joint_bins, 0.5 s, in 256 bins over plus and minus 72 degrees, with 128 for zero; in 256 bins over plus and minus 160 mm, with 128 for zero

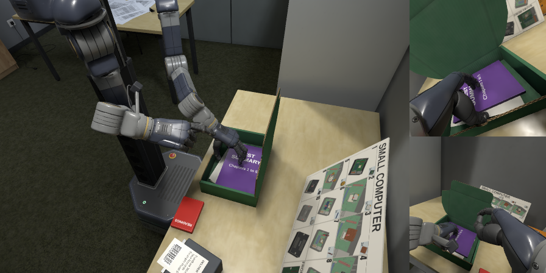R joints 33 5 18 124 57 -102 -23, 379 -272 241, 22 44 -87, 96 8 28, 0, tips 33 78 94, 28 109 121, 6 40 64, -10 38 59, -22 37 54. L joints -62 24 10 68 -40 -64 68, 447 -157 40, 13 -13 -98, -99 -8 -12, 65, tips 15 -8 125, 24 -87 125, 6 -89 125, -10 -40 64, -22 -39 59. Torso joints 661. Base. Camera 647 -709 786, -32 61 -73, 92 38 -9

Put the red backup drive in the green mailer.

128 128 128 128 128 128 128 0 128 128 128 128 128 128 128 128 128 128 128 128 128 128 128 127 130 128 139 132 116 120 193 128 128 128 128 128 128 128 129 128 128 128 129 128 128 128 128 128 128 128
